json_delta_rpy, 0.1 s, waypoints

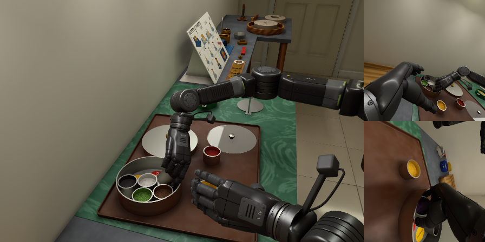R 634 -116 57, 42 7 -91, -30 95 -6, 41, tips 15 8 124, 15 85 126, 6 43 75, -10 40 66, -21 39 59. L 500 121 260, 13 -86 -50, -97 0 -24, 96, tips 15 12 123, 21 -106 124, 4 -106 125, -13 -107 122, -28 -104 102. Camera 565 547 676, 4 -84 -54, -100 -5 -1

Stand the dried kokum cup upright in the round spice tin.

{"right": {"position": {"x": 0.0, "y": 0.0, "z": 0.1}, "rotation": {"roll": 0.1, "pitch": -0.2, "yaw": 0.0}, "grip": 0.37, "thumb": {"thumb_x": 0.0, "thumb_y": 4.0, "thumb_z": 0.0}, "index": {"index_x": 0.0, "index_y": -4.0, "index_z": 0.0}, "middle": {"middle_x": 0.0, "middle_y": 0.0, "middle_z": -0.8}, "ring": {"ring_x": -0.1, "ring_y": -0.1, "ring_z": 0.0}, "little": {"little_x": 0.3, "little_y": 0.0, "little_z": 0.0}}, "left": {"position": {"x": 0.4, "y": 0.6, "z": -0.2}, "rotation": {"roll": 0.0, "pitch": -0.1, "yaw": 0.0}}}
